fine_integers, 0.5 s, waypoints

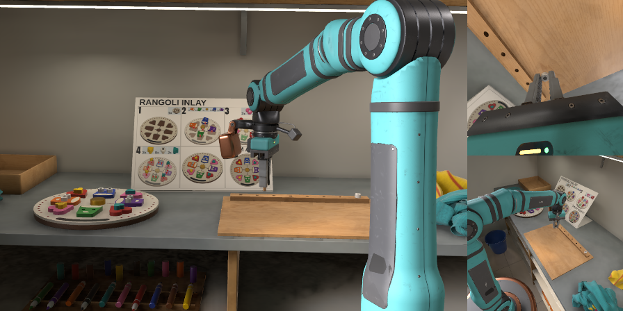R 480 395 76, 1 -1 -100, -100 -9 -1, 15. Camera -779 -64 404, 90 39 -19, 40 -92 2
47998,39510,7623,23139,-21233,139,1527

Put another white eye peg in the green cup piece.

34482,56010,7590,22186,-22292,21,1425
